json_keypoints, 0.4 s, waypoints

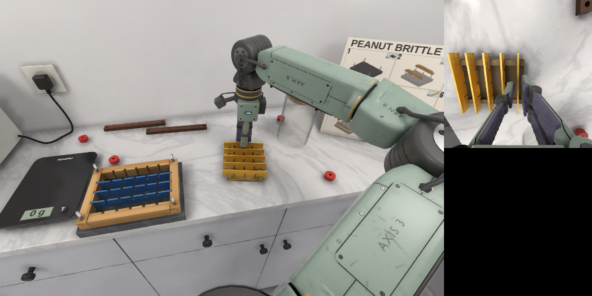R 718 18 45, 0 0 -100, 99 11 0, 13. Base. Head 9 43. Camera 238 12 449, 73 11 -68, 15 -99 0
{"arm": {"points": [718.6, 18.0, 164.7, 701.9, 16.2, 44.7, 734.7, 19.8, 44.6]}, "base": [0.0, 0.0, 0.000], "head": [0.149, 0.746]}

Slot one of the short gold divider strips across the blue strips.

{"arm": {"points": [718.5, 17.8, 163.5, 708.4, 16.8, 43.5, 728.3, 18.9, 43.5]}}
